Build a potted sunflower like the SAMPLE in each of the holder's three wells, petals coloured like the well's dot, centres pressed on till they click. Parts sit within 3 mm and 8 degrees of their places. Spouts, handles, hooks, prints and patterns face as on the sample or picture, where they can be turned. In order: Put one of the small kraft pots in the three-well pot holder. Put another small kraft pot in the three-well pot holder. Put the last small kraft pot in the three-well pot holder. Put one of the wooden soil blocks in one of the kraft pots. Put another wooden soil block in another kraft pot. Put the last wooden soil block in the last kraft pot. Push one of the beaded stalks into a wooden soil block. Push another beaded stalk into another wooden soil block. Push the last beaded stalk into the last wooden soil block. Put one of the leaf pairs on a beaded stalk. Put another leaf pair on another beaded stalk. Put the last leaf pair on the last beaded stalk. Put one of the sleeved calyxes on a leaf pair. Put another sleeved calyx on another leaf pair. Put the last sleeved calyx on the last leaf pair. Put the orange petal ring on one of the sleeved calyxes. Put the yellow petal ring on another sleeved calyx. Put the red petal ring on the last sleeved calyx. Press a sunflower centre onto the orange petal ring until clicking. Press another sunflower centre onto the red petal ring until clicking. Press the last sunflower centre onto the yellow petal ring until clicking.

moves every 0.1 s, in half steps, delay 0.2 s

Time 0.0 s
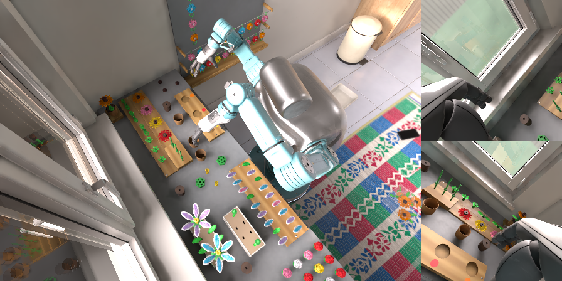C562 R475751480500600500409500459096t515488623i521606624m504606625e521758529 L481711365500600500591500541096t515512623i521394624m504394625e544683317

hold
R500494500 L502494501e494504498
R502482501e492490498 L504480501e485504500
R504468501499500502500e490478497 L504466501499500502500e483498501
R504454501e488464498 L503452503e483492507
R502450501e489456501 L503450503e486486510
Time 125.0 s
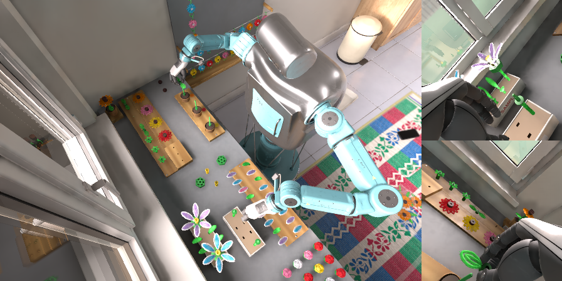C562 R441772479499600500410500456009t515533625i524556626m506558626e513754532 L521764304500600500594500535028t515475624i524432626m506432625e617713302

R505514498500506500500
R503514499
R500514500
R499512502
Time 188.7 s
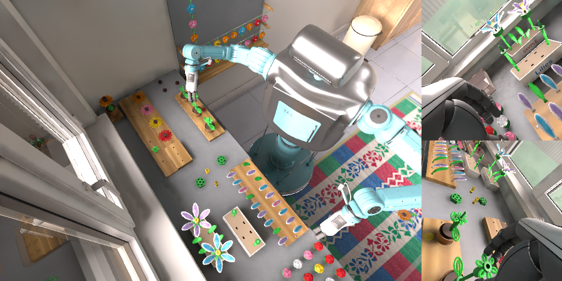C562 R460771455501600500481501402035t515521625i524571625m506571625e518753508 L585764290500600500580500560028t515475624i524432626m506432625e677713316

hold
hold
hold
R502514501
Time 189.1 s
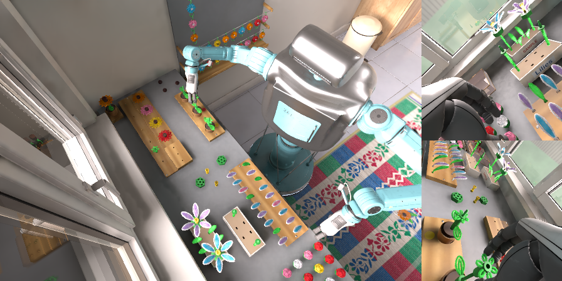C562 R460773455501600500481500402035t515521625i524571625m506571625e518753508 L585764290500600500580500560028t515475624i524432626m506432625e677713316

R502532501
R502544501
R502548501
R500542500
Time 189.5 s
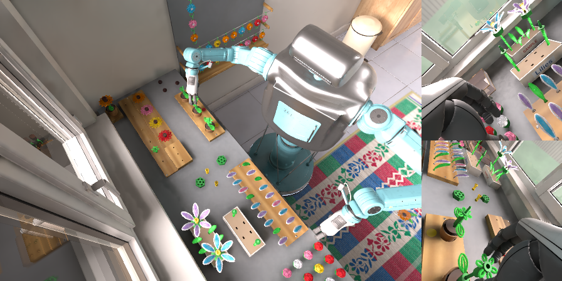C562 R460778455501600500481500402035t515521625i524571625m506571625e521755508 L585764290500600500580500560028t515475624i524432626m506432625e677713316

R500532500
R500516500
hold
hold
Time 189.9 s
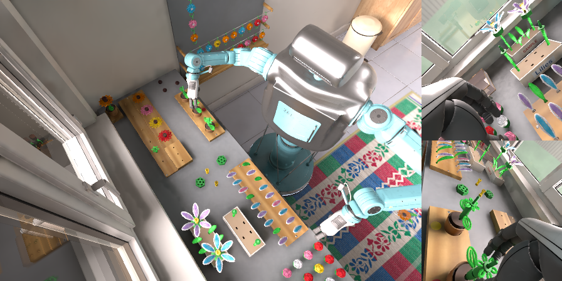C562 R460785455501600500481501402035t515521625i524571625m506571625e523757507 L585764290500600500580500560028t515475624i524432626m506432625e677713316

Rt500504499i499499500m500498500
Rt500501500m500499500
R500498500t500499500i500501500m500501500
Rt500499500m500501500
R500498500t500498500i501502500m500502500
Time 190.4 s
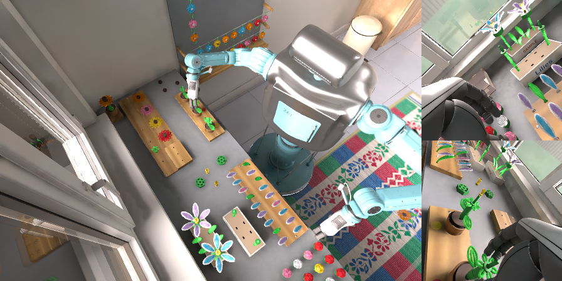C562 R460785455501600500481500402037t515520625i524572625m507572625e523757507 L585764290500600500580500560028t515475624i524432626m506432625e677713316

R500496500t500497500i500503500m500503500
R500484500t500494500i500506500m500506500
R500472500t500494500i500507500m500507500
R500456500
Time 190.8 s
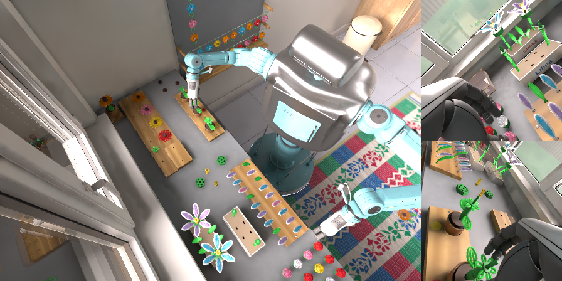C562 R460783455501600500481500402044t515516625i524576625m507576625e523756507 L585764290500600500580500560028t515475624i524432626m506432625e677713316

R497446497m500503500
R484444482
R467450462498504499500
R448472443498506499500
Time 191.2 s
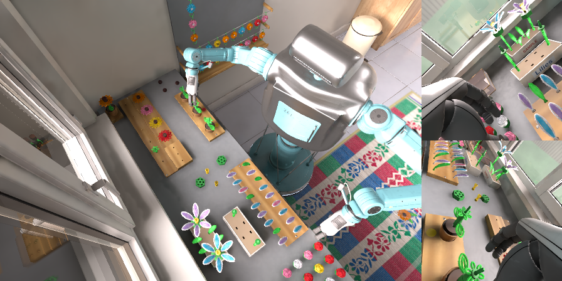C562 R459773454501600500481501402053t515512625i524581625m507581625e517753508 L585764290500600500580500560028t515475624i524432626m506432625e677713316

R437494432500508500500
R433512428502510501500
R431520427500512503500
R432526425499512502500
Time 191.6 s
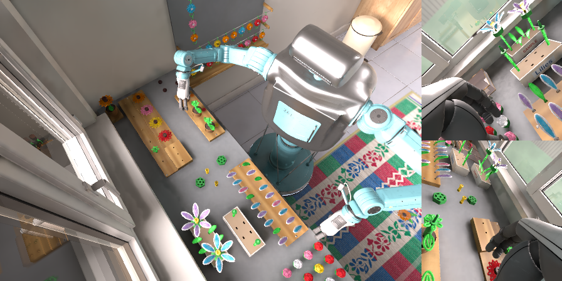C562 R447770440502600501475501403053t515512625i524581625m507581625e501748504 L585764290500600500580500561028t515475624i524432626m506432625e677713316

R434528426499512502500
R434528426499510502500
R433528428499510502500
R433530428499512502500
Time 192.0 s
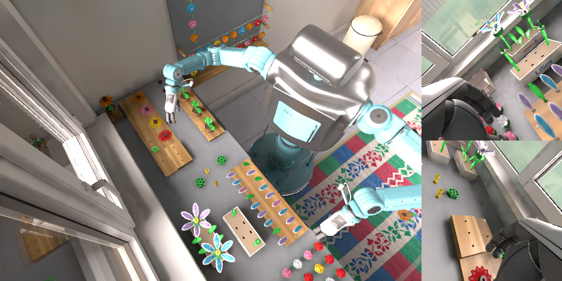C562 R433776425502600501468501405054t515512625i524581625m507581625e487742496 L585764290500600500580500560028t515475624i524432626m506432625e677713316

R433530428497512503500e453500432
R433534431497510503500e463524417
R437540429499508502500
R442550433499508502500
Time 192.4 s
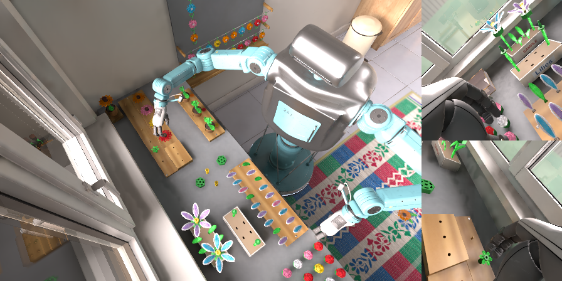C562 R418782410501600500460500408054t515512625i524581625m507581625e476741482 L585764290500600500580500561028t515475624i524432626m506432625e677713316

R449558439
R468556457500502503500
R484548476
R495528491
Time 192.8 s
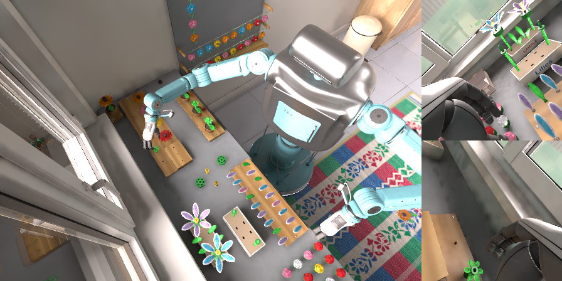C562 R408792398501600500457500410054t515512625i524581625m507581625e473746464 L585764290500600500580500560028t515475624i524432626m506432625e677713316

hold
R501502498
hold
hold
hold
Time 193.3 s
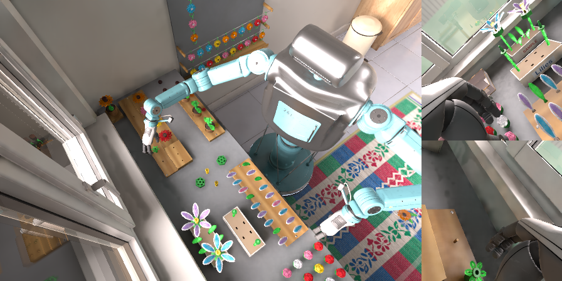C562 R407796397500600500457500410054t515512625i524581625m507581625e473748462 L585764290500600500580500560028t515475624i524432626m506432625e677713316

R498516499
R498532499
R500536500
R500530500
R500518500
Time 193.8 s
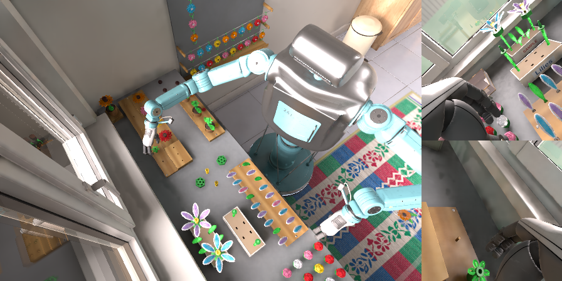C562 R407800397500600500457500410054t515512625i524581625m507581625e474749460 L585764290500600500580500561028t515475624i524432626m506432625e677713316

hold
R500500500
R500500500
Rt500503500i500497500m500497500
Rt500506500i500495500m500495500
Rm500495500
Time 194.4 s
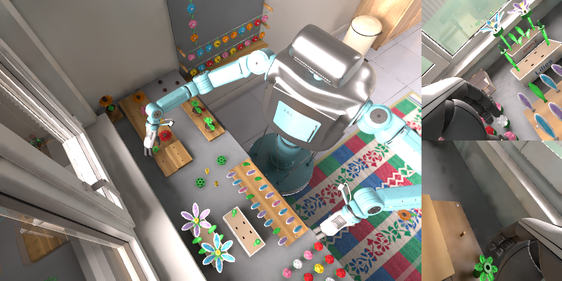C562 R407804397500600500457500410053t515512625i524581625m507581625e474750460 L585764290500600500580500560028t515475624i524432626m506432625e677713316

Rt500505500i500495500m500495500
Rt500504500i500495500m500495500
Rt500504500i500496500m500495500
Rt500504500i500496500m500495500
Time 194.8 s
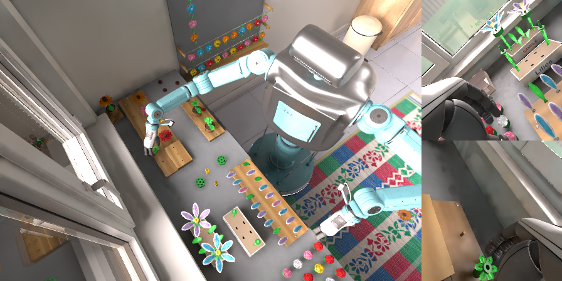C562 R407804397500600500457500410041t515519625i524574625m507575625e474750460 L585764290500600500580500560028t515475624i524432626m506432625e677713316

Rt500500499i500496500m500495500
Rt500502499i499500500m500499500
Rt500507499i499499500m500499499
R500498500t500508499
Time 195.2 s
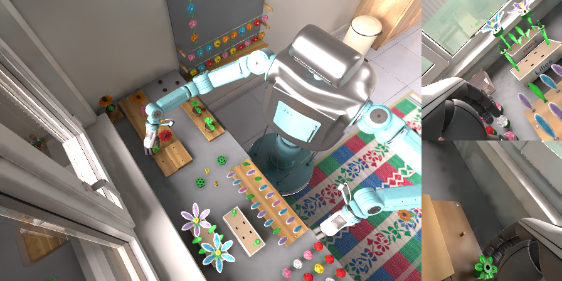C562 R407803397500600500457500410036t515519624i524570625m507570626e474750460 L585764290500600500580500560028t515475624i524432626m506432625e677713316

R500488500m500498499
R500476500t500505499i500497499m500497499
R500466500
R500460503
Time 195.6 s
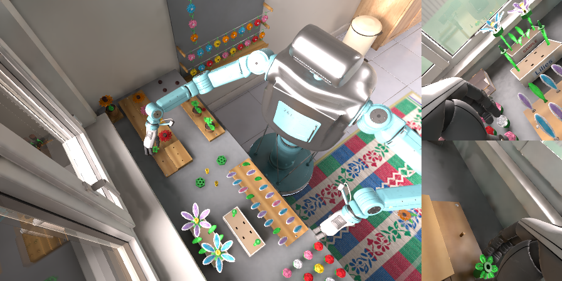C562 R407802397500600500457500410035t515522624i524572626m507571625e474749460 L585764290500600500580500560028t515475624i524432626m506432625e677713316

R506446515
R513434532
R522434555
R528442573
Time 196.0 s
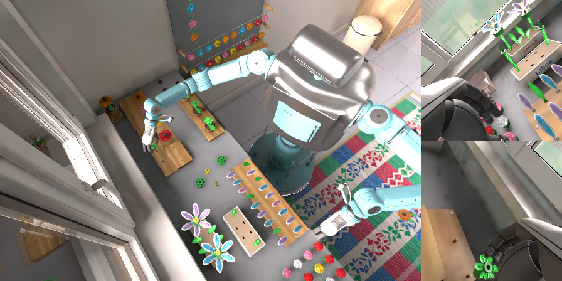C562 R408792399500600500457500410035t515521624i524571625m507571625e473746467 L585764290500600500580500560028t515475624i524432626m506432625e677713316

R531452584
R532458587
R533462588
R536466588
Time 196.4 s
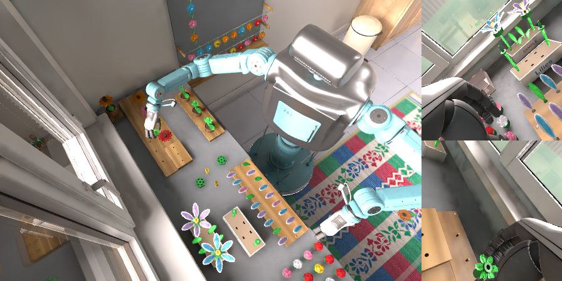C562 R414780415499600500456500410035t515521624i524571625m507571625e477738486 L585764290500600500580500560028t515475624i524432626m506432625e677713316

R536468591
R534468594
R532468595
R534470596
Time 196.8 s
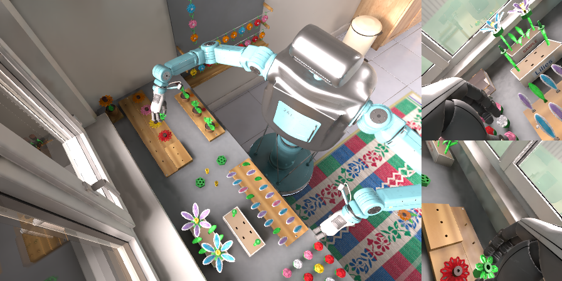C562 R421773433499600500457500410035t515521624i524571625m507571625e487739499 L585764290500600500580500560028t515475624i524432626m506432625e677713316

R535470595
R535470595
R535472595
R534478596
